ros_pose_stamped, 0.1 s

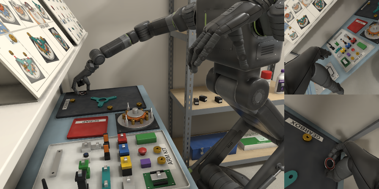R 542 -542 748, 0 0 -100, 94 -34 0, 35, tips 15 22 124, 24 72 125, 6 72 125, -10 41 59, -21 40 54. L 302 261 1053, -1 0 -100, -91 41 1, 96, tips 15 12 123, 21 -106 124, 4 -106 125, -13 -107 122, -28 -104 102. Base. Camera 648 648 1185, -34 -86 -38, -92 38 -4
right_pose: {position: {x: 0.5423, y: -0.5424, z: 0.7484}, orientation: {x: -0.820, y: -0.573, z: 0.000, w: 0.002}}
right_gripper: {position: 0.0347}
right_thumb: {thumb_x: 0.0149, thumb_y: 0.0224, thumb_z: 0.1242}
right_index: {index_x: 0.0241, index_y: 0.0717, index_z: 0.1248}
right_middle: {middle_x: 0.0065, middle_y: 0.0724, middle_z: 0.1248}
right_ring: {ring_x: -0.0103, ring_y: 0.0413, ring_z: 0.0594}
right_little: {little_x: -0.0214, little_y: 0.0403, little_z: 0.0541}
left_pose: {position: {x: 0.3020, y: 0.2615, z: 1.0528}, orientation: {x: 0.544, y: -0.839, z: -0.003, w: 0.002}}
left_gripper: {position: 0.0960}
left_thumb: {thumb_x: 0.0150, thumb_y: 0.0120, thumb_z: 0.1231}
left_index: {index_x: 0.0211, index_y: -0.1057, index_z: 0.1242}
left_middle: {middle_x: 0.0040, middle_y: -0.1062, middle_z: 0.1253}
left_ring: {ring_x: -0.0125, ring_y: -0.1069, ring_z: 0.1215}
left_little: {little_x: -0.0281, little_y: -0.1044, little_z: 0.1022}
base: {forward: 0.0000, left: 0.0000, turn_left: 0.000}

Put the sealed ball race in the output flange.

right_pose: {position: {x: 0.5423, y: -0.5427, z: 0.7496}, orientation: {x: -0.820, y: -0.573, z: 0.000, w: 0.001}}
right_gripper: {position: 0.0199}
right_thumb: {thumb_x: 0.0159, thumb_y: 0.0274, thumb_z: 0.1232}
right_index: {index_x: 0.0239, index_y: 0.0702, index_z: 0.1246}
right_middle: {middle_x: 0.0065, middle_y: 0.0697, middle_z: 0.1240}
right_ring: {ring_x: -0.0106, ring_y: 0.0417, ring_z: 0.0592}
right_little: {little_x: -0.0207, little_y: 0.0403, little_z: 0.0547}
left_pose: {position: {x: 0.3023, y: 0.2613, z: 1.0528}, orientation: {x: 0.544, y: -0.839, z: -0.003, w: 0.002}}
